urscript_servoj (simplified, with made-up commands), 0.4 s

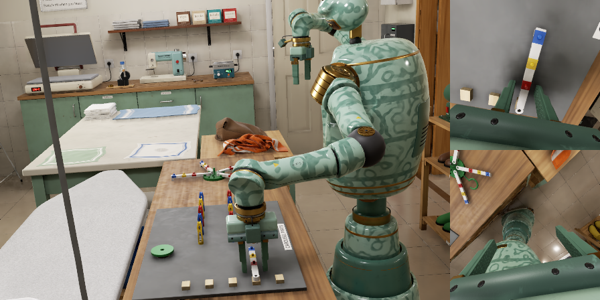R joints 132 45 -91 130 -92 113 -132, 298 -159 329, 0 0 -100, 0 -100 0, 110. L joints 124 130 -116 85 105 -104 113, 98 702 29, -1 0 -100, -86 -50 1, 36. Torso joints 367. Base. Camera -384 1638 598, 48 -84 -27, -87 -48 -7
right: servoj([2.3008, 0.7908, -1.5927, 2.2653, -1.6029, 1.9729, -2.3058])
right: rq_move(0)
left: servoj([2.1591, 2.2770, -2.0159, 1.4908, 1.8289, -1.8155, 1.9660])
left: rq_move(172)
set_torso([0.367])
set_base([0.000, 0.000, 0.0000])

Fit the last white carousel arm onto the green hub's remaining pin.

left: servoj([2.1600, 2.2758, -2.0152, 1.4860, 1.8334, -1.8141, 1.9612])
left: rq_move(255)
set_base([0.000, 0.000, -0.0001])
